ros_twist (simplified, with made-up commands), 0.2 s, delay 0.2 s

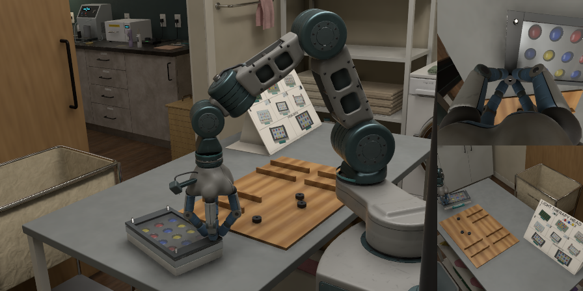R 432 149 72, 0 0 -100, 59 -81 0, 18, tips 0 -18 157, 19 0 157, 0 19 157, -18 0 157. Base. Camera -276 959 634, 61 -73 -32, -78 -63 -5

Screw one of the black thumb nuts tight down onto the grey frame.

twist: {linear: {x: 0.001, y: 0.000, z: -0.001}, angular: {x: 0.00, y: 0.01, z: -2.17}}
gripper: {position: 0.003}
thumb: {thumb_x: 0.000, thumb_y: -0.008, thumb_z: 0.004}
index: {index_x: 0.010, index_y: 0.000, index_z: 0.005}
middle: {middle_x: 0.000, middle_y: 0.010, middle_z: 0.006}
ring: {ring_x: -0.013, ring_y: 0.000, ring_z: 0.007}
cmd_vel: {linear: {x: 0.000, y: 0.000}, angular: {z: 0.00}}
